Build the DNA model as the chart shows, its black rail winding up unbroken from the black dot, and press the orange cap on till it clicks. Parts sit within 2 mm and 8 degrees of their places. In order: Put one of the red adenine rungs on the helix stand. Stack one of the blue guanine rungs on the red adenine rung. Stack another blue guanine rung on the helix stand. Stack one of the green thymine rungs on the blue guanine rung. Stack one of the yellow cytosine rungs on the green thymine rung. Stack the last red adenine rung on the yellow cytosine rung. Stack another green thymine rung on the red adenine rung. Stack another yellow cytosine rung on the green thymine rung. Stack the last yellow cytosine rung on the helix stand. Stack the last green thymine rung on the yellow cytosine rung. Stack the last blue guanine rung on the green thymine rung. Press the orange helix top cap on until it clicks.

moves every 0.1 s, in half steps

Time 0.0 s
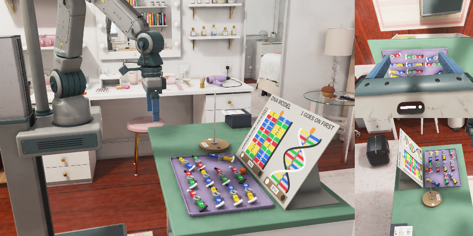C518 R479577495500600500478500598110e416470532

R500502500
B505500496
B518500485
B533499473
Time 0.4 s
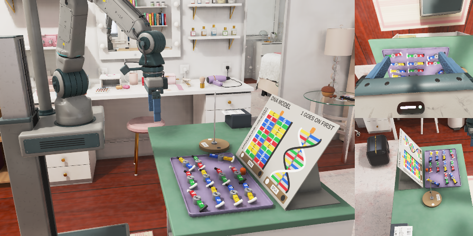C518 R482577493500600500481500598110e419470532

B541499466
R502504499 B538499470
B524500481
hold
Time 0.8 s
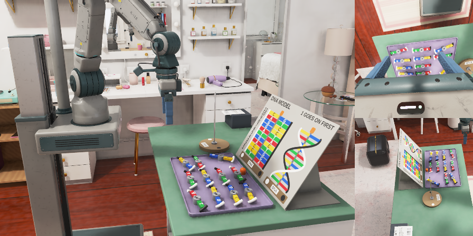C518 R492577487499600500488500599110e432470531

hold
R498500501
hold
hold
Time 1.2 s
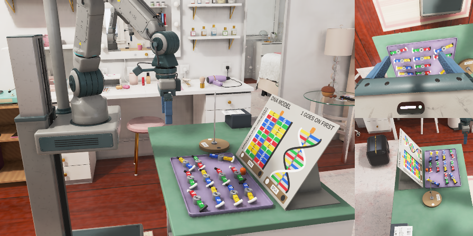C518 R491577488500600500488500599110e432470531

hold
R522510512500516496460
R547520524501534493460
R561540531501546491460
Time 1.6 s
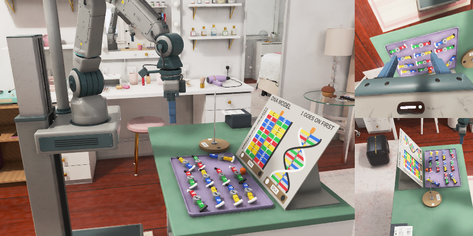C518 R496579490502600500500500600075e434470531

R566560533498552490460
R563574532497554488460
R561578531497556488500
R557580528495556489500
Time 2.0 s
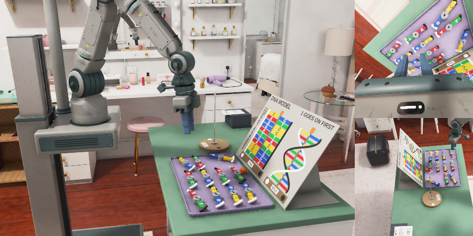C518 R511595498510599495544500590027e446475529

R557582526494556490500
R557582526494556490500
R557580528494556490500
R557578528492556490500
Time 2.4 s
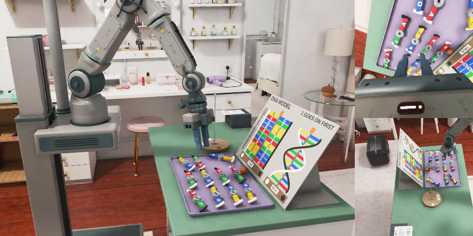C518 R523613504513598485577500564027e465484534

R560574529490556491500
R558564530489556494500
R553554528490554496500
R543538521490546498500
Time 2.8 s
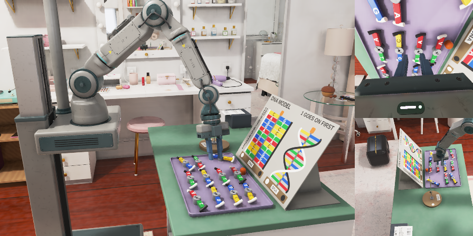C518 R534624509509596474595500532027e484498552

R532526515490536498500
R516514508495520498500
hold
hold
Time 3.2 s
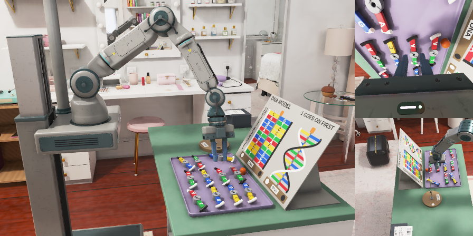C518 R539628511505595469599500516027e489504560

R500502500500500500500
hold
R500506500
R498526496
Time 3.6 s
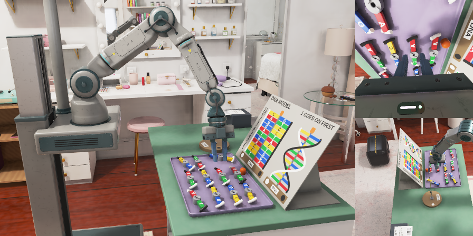C518 R539628511505595469599500516027e489504560

R498548496
R501554497
R500546500
R500534500
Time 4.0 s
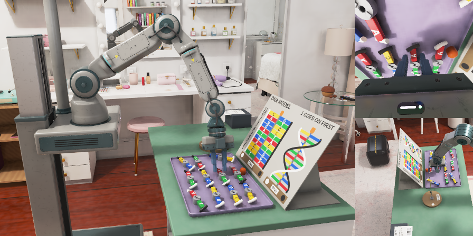C518 R538638511505595469599500516027e493511559

R500524500
R500514500
hold
hold
R500502500500498500474
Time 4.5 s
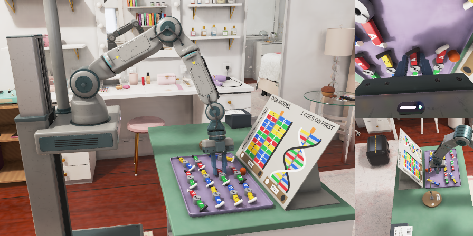C518 R539641511505595469599500516027e494513559

hold
R500502500500500500500
hold
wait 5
R499502498
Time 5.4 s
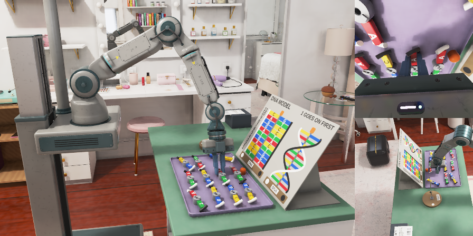C518 R539641511505595469599500516013e494513559

hold
hold
hold
R500480500
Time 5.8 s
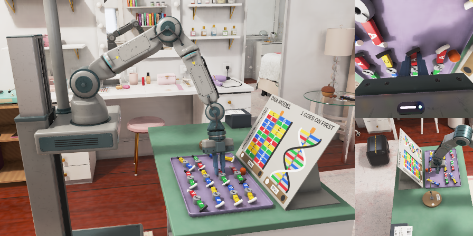C518 R538640510505595469599500516013e494513559

R500456500500496500500
R499432503500482500500
R500420506500464500500
R500414511500448500500
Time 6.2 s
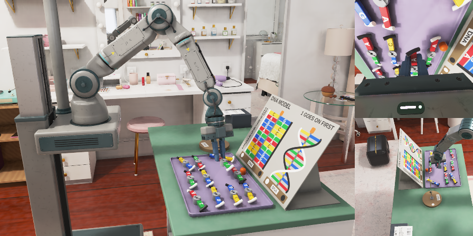C518 R539625511511595471594500535013e487502558

R498416516500440500500
R497416523500436500500
R496418528500434500500
R495418530500436500500
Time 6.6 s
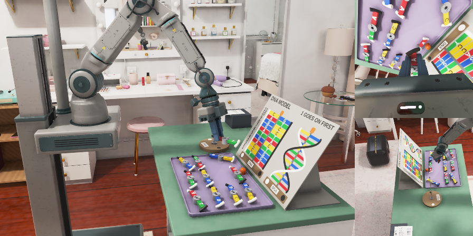C518 R538606517523595479567500575013e472486550

R494420533500436500500
R492422538500436500500
R491422541500436500500
R492424542500436500500
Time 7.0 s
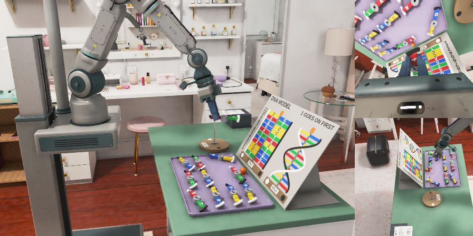C518 R536589525531595492524500597013e455476542

R492426547501434502500
R490428550501434502500
R489428552500436500500
R491430556500436500500
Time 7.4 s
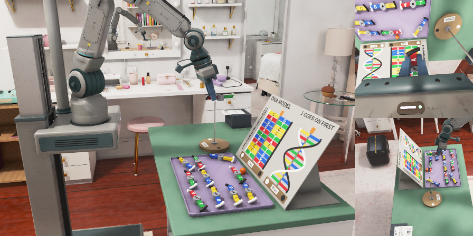C518 R534572536531595507476501597013e443471539

R492432558501436502500
R492434560503436501500e475492497
R491436562503434501500e483496496
R495438565501434502500
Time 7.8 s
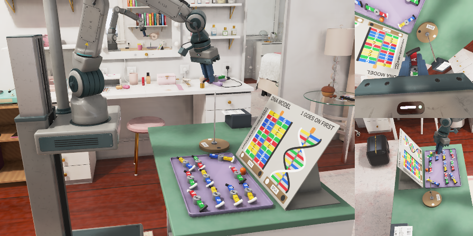C518 R532557548523595520433500574013e437469539

R499444570500436500500
R503452575502436499500
R508462577503436501500
R522484578501436502500
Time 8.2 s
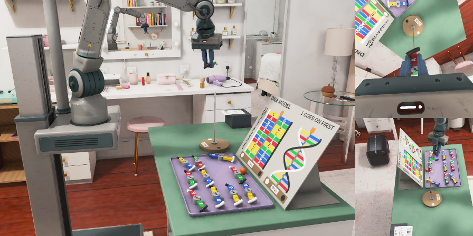C518 R534547565511595529406500535013e441471538

R533506573500436500500
R537528558502436499500
R536540539502438499500
R531540522500446500500
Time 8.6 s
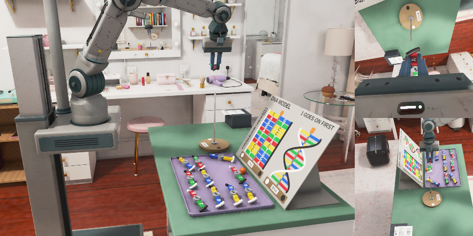C518 R542553576496595531401499488013e459480534

R522530512500458500500
R509516505499478498500
hold
R497502499
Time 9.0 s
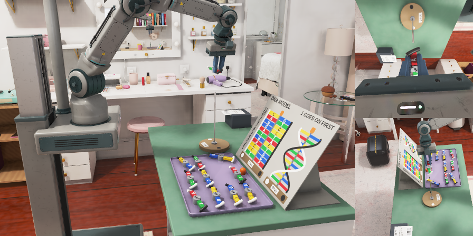C518 R543556577492595530404500474013e466485533

hold
hold
hold
R503542492
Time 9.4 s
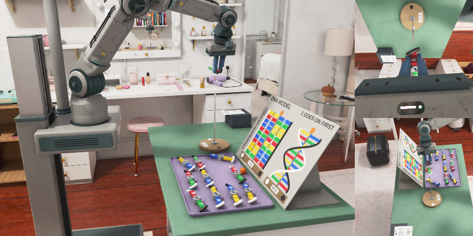C518 R544557577492595530404500474013e466485533

R507582486
R507592491503498501500
R503576497e521524483
R500554500e514516488
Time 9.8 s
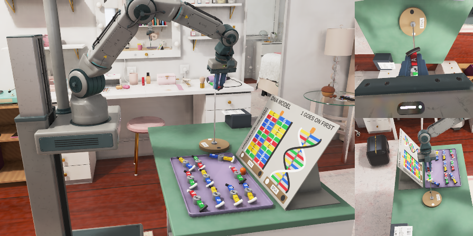C518 R544575575491595530404500473013e471490529

R500536500e508508494
R499528498e504506498
R500522500e504504498
R500512500e502502499
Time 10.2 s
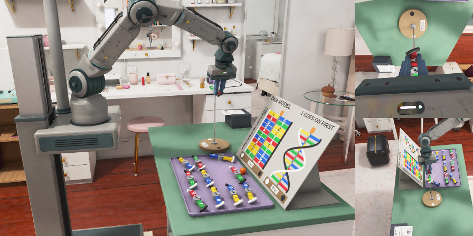C518 R544580575491595530404500473013e473492528

Re498498501
hold
hold
R500502500497500499500
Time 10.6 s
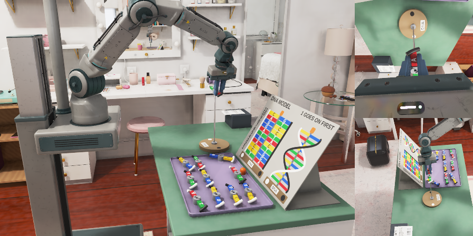C518 R544580575491595530404500473013e473492528

R500502500493500499500
R500500500490502496500
R500498500487500495500
R498500501488500496500
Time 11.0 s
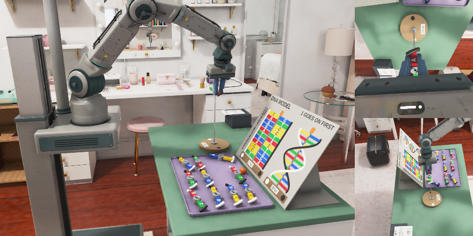C518 R544579575494597522404500473013e472490531

R499504503491500499500
R500508500
R500514500
R500522500
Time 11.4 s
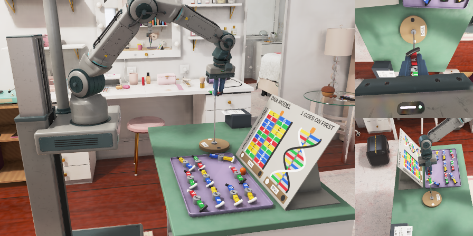C518 R544580575494598520404500473013e472490533

R502532499
R500538500
R500528500
hold
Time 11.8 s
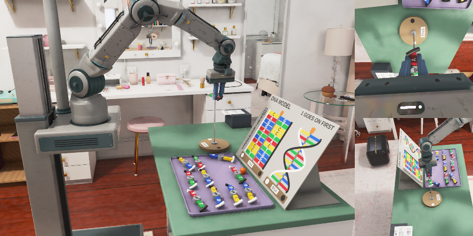C518 R544585575494598521404500473013e474492532

hold
R500508500510500502500
R501508497518500506500
R501504497514500503500
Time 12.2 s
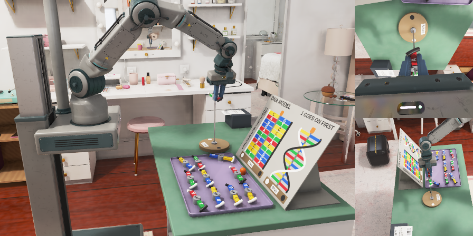C518 R544585575492596527404500473013e474494529

hold
hold
hold
hold
hold
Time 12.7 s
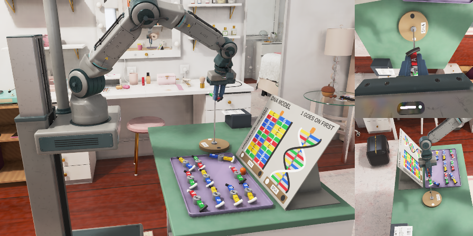C518 R544585575492595529404500473013e474494528

R500524500
R500548500
R502574499
R500586500
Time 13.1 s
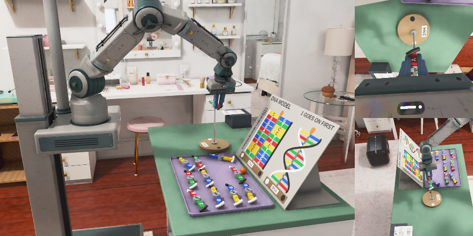C518 R544597575492595529404500473013e477497527

R500594500
R502594499
R502594499
R502594499
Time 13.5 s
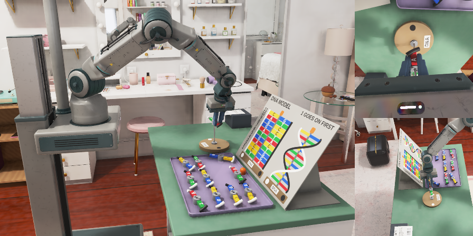C518 R544617575492595529404500473013e485507527

R501594497500502500500
R502590499
R502570499
R502548499
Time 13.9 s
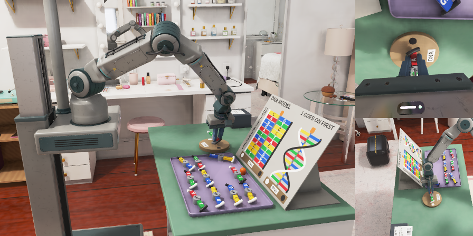C518 R544633575492595529404500473013e491518527

R502528499
R502518499
R502510499
hold
hold
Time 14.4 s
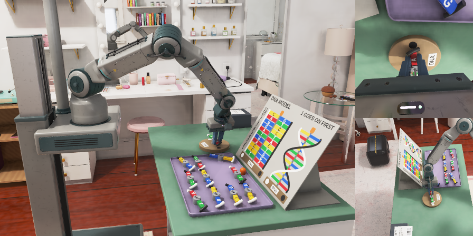C518 R544636575492595530404500473013e493521527

R502504499500500500513
R499502498
hold
hold
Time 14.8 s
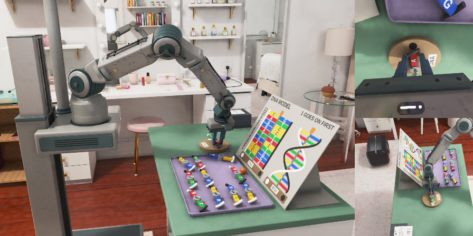C518 R544636575492595530404500473026e493521526

hold
hold
hold
hold
R500474500
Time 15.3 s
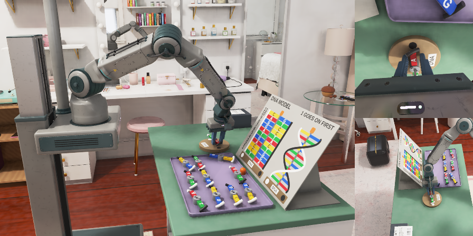C518 R544636575492595530404500473026e493520526

R501446493
R501436461500502500500
R503444425
R504458401500504500500
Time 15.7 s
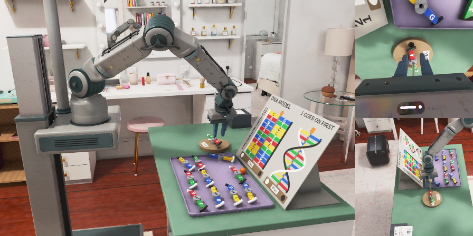C518 R545623564492595529403500474026e487513522

R503472393500504500500
R502484391500504500500
R503492388500504500500
R502496386500504500500
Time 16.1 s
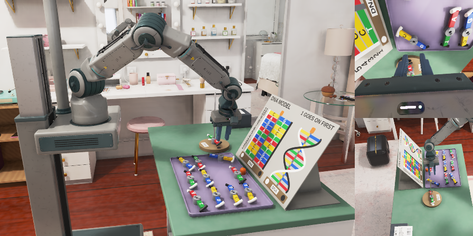C518 R545619540494595530403500477026e479511510

R500500387500506500500
R501504389
R503506388500504500500
R503510388501504502500
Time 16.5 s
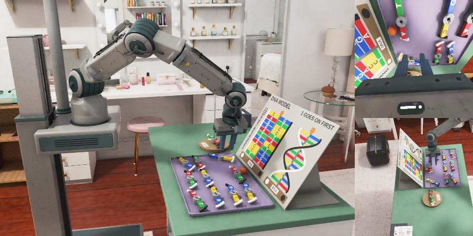C518 R545619515494595530402500481026e474515500

R500512387500506500500e484536457
R501514389e485538459
R501516389500504500500
R503518388500504500500
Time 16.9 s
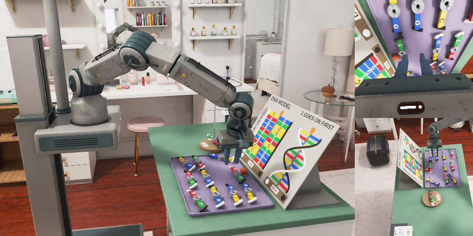C518 R545622491495595531401500484026e472525492

R502522391500506500500
R501522400
R501522410498504501500
R501518430498504501500
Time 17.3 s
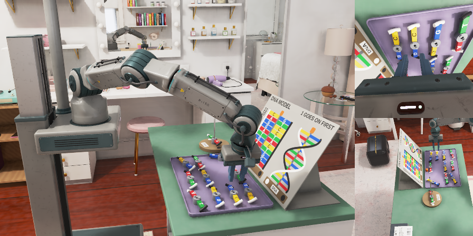C518 R545626470496595531401500488026e473538487

R501514452500504500500
R501508476
R501504493
hold
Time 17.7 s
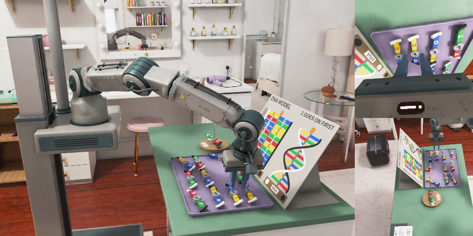C518 R545627465496595531401500489026e474543487

hold
R499532503
R498558505
R498562505
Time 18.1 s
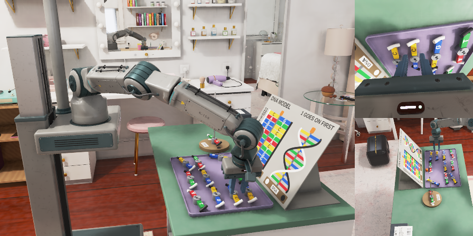C518 R545635466496595531401499489026e475547486

R499548503
R500534500
R502524499
R500514500
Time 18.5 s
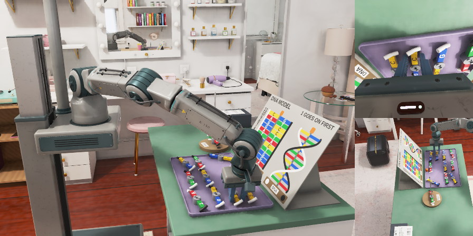C518 R545641466496595531401500489026e476552487

hold
R500502500
R500502500499502498474
hold
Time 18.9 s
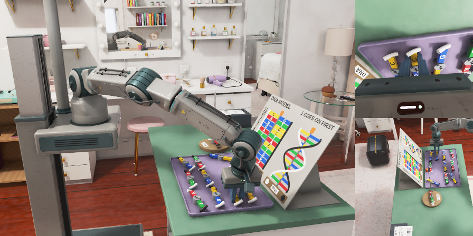C518 R545642466497595531401500489014e476552486

R500500500500500500500
hold
hold
hold
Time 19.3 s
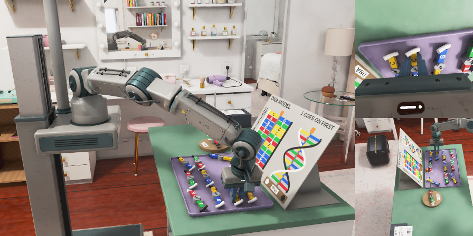C518 R545641466497595531401500489013e476551486

R500474500
R500444500500502500500
R499416507500514500500
R499402518500526500500
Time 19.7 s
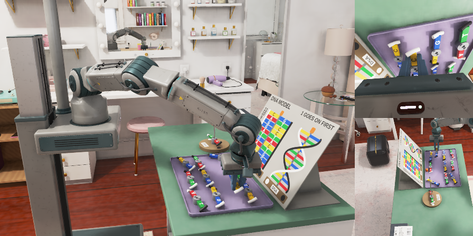C518 R545628467499595531400500496013e473542486

R501396528500536500500
R499400539503544501500
R498406551503546501500e458396518
R497410560500546500500e458396529
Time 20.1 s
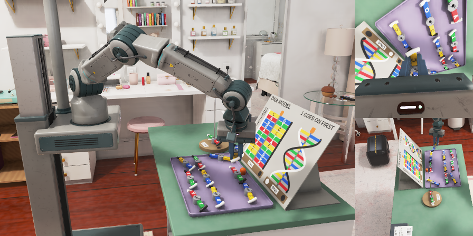C518 R545606476509595530404500528013e465520488

R496416569500546500500
R497424575501546502500
R497430580503546501500
R495434582502546499500
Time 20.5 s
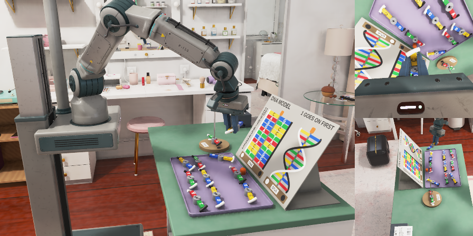C518 R545589493519595525420500560013e458499499

R495438587500546500500
R495442591501546502500
R495446591501546502500
R493450592500548500500
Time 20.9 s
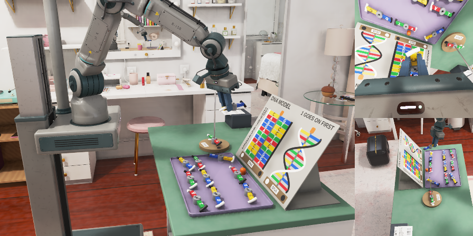C518 R544578510525595518442500581013e452483517

R493454596502546499500
R493460598503546501500
R493464596501546502500
R492466599500546500500
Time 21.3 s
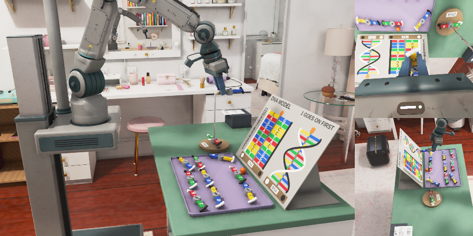C518 R542567533530595507478500598013e447473535

R491470602500546500500
R491474602501548502500
R492478601501548502500
R491480603500546500500
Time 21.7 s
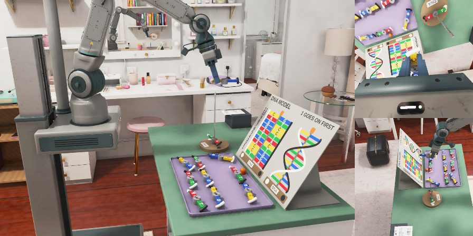C518 R541561556530595496513500599013e443470550

R489486604500546500500
R491490603502548499500
R493496596502548499500
R490498584500546500500
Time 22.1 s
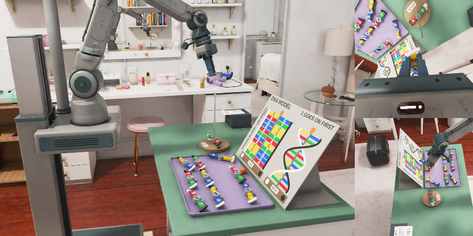C518 R539559575528595487542500591013e444470559

R490502565500540500500
R495502545500530500500
R497502525502518499500
hold
